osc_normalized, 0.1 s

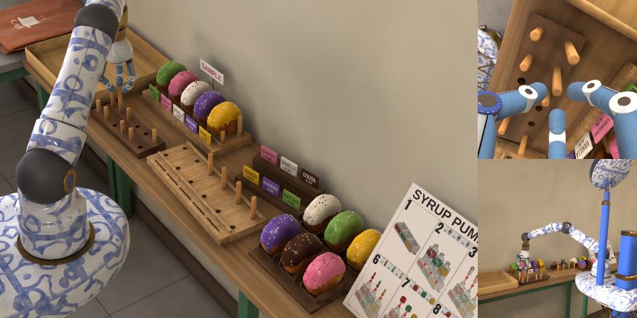R 456 442 110, 0 0 -100, 100 -6 0, 24, tips 0 -20 146, 17 10 146, -18 10 146. Base. Camera -319 -1092 1170, 49 62 -61, 80 -60 3

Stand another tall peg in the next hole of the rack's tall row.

[-0.002, -0.001, -0.003, 0.000, 0.000, 0.000, 0.66, 0.000, 0.000, 0.000, 0.000, 0.000, 0.000, 0.000, 0.000, 0.000, 0.000, 0.000, 0.000]
